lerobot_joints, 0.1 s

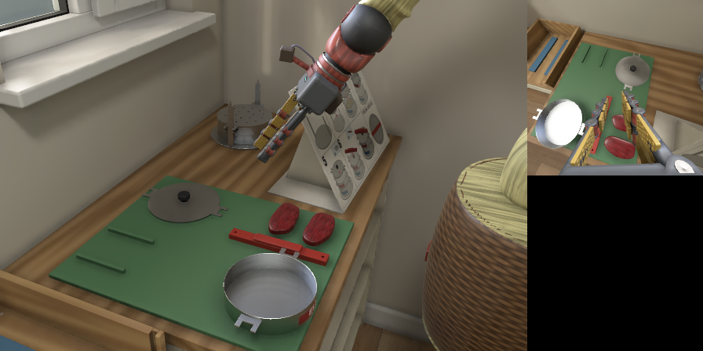R joints -16 -14 40 120 91 5 81, 511 162 208, 51 24 -83, 43 -90 1, 28. Torso joints 229. Base. Camera 119 877 626, 42 -75 -51, -87 -50 2
{"j1.pos": -15.7, "j2.pos": -13.7, "j3.pos": 40.2, "j4.pos": 119.6, "j5.pos": 90.8, "j6.pos": 5.1, "j7.pos": 81.0, "grip.pos": 21, "t1.pos": 229.0, "forward.pos": 0.0, "left.pos": 0.0, "turn_left.pos": 0.0}

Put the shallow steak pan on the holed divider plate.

{"j1.pos": -22.7, "j2.pos": -25.9, "j3.pos": 54.6, "j4.pos": 114.8, "j5.pos": 99.2, "j6.pos": -2.3, "j7.pos": 84.0, "grip.pos": 21, "t1.pos": 229.0, "forward.pos": 0.0, "left.pos": 0.0, "turn_left.pos": 0.0}
